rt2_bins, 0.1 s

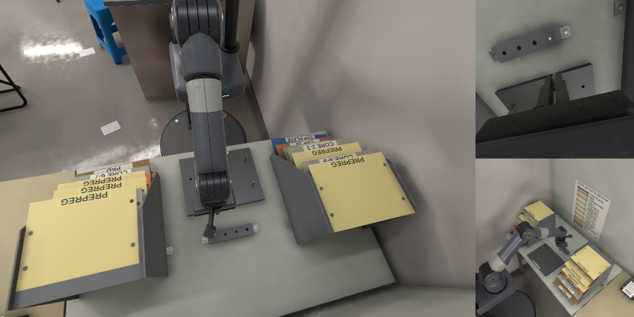R 639 -43 91, 1 -1 -100, 0 -100 1, 7. Base. Camera 812 -68 798, -42 17 -89, 22 97 8

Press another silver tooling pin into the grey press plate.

0 111 121 127 128 128 128 255 128 128 128
